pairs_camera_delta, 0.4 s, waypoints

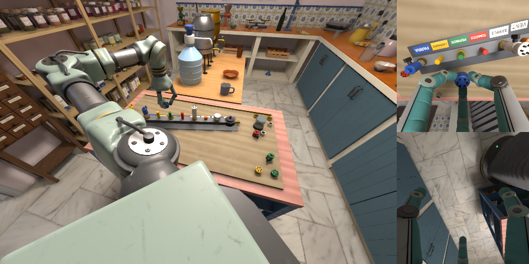R 512 374 68, 0 67 74, -48 -65 59, 142, tips 0 -82 147, 71 41 147, -71 41 147. L -163 -144 670, 1 67 74, 96 -20 17, 24, tips 0 19 146, 18 -10 146, -18 -11 147. Base. Head 61 48. Camera 569, 0 -67 -74

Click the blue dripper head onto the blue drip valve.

R: position x=+1 y=+1 z=+0 rotation rx=+0.1 ry=+0.0 rz=+0.0 | L: position x=-110 y=-29 z=+13 rotation rx=+0.1 ry=-6.5 rz=-6.8 grip=-15 thumb thumb_x=+0 thumb_y=-10 thumb_z=-5 index index_x=-13 index_y=+7 index_z=-7 middle middle_x=+13 middle_y=+8 middle_z=-7 | base forward=+0 left=+0 turn_left=+0.0
